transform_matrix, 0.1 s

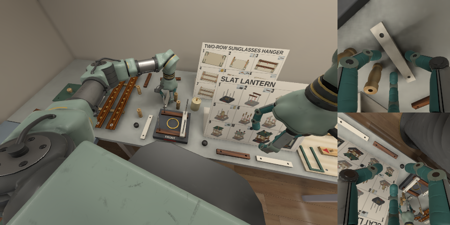R 331 -150 1070, 0 0 -100, -30 96 0, 48, tips 0 -32 147, 28 16 147, -28 16 147. L 562 243 822, 0 0 -100, -19 98 0, 50, tips 0 32 147, 30 -17 146, -29 -17 147. Base. Head 24 54. Camera 93 31 1377, 53 24 -81, 41 -91 0
right matrix: -0.955 -0.296 -0.004 0.331 -0.296 0.955 0.002 -0.150 0.003 0.003 -1.000 1.070; gripper: 0.048; thumb: 0.000 -0.032 0.147; index: 0.028 0.016 0.147; middle: -0.028 0.016 0.147
left matrix: -0.981 -0.195 -0.003 0.562 -0.195 0.981 0.000 0.243 0.003 0.001 -1.000 0.822; gripper: 0.050; thumb: 0.000 0.032 0.147; index: 0.030 -0.017 0.146; middle: -0.029 -0.017 0.147
base: 0.000 0.000 0.000
head: 0.426 0.942

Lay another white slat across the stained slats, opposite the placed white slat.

right matrix: -0.955 -0.296 -0.003 0.331 -0.296 0.955 0.002 -0.150 0.003 0.003 -1.000 1.070; thumb: 0.000 -0.033 0.147
left matrix: -0.981 -0.195 -0.001 0.563 -0.195 0.981 0.000 0.243 0.001 0.000 -1.000 0.815; gripper: 0.042; thumb: 0.000 0.026 0.147; index: 0.026 -0.014 0.146; middle: -0.025 -0.014 0.147
